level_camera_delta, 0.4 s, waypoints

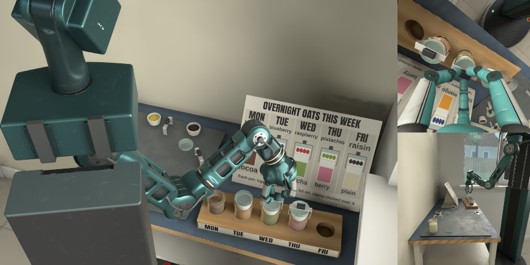R 195 1062 823, 0 100 -1, -96 0 27, 14, tips 0 -14 152, 13 7 152, -14 8 152. Base. Camera 2012, -2 70 72, 100 2 0

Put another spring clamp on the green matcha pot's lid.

R500510500500500500487t500504498i494496497m505496497 B500500500
